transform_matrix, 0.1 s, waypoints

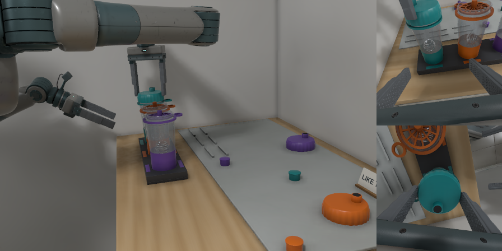R 624 -221 212, 0 0 -100, -11 99 0, 92. L 528 -104 132, 43 -75 -50, -87 -50 0, 128. Base. Camera -540 -792 427, 90 34 -26, 33 -94 -7
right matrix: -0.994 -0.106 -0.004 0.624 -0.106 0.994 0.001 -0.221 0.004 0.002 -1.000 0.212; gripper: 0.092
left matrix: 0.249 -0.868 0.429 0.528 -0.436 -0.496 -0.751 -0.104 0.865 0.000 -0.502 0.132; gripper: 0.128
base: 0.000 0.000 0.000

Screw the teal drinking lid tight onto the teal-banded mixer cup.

right matrix: -0.894 0.448 -0.004 0.624 0.447 0.894 0.004 -0.221 0.006 0.002 -1.000 0.207; gripper: 0.082
left matrix: 0.248 -0.868 0.430 0.527 -0.437 -0.496 -0.750 -0.105 0.864 -0.001 -0.503 0.132
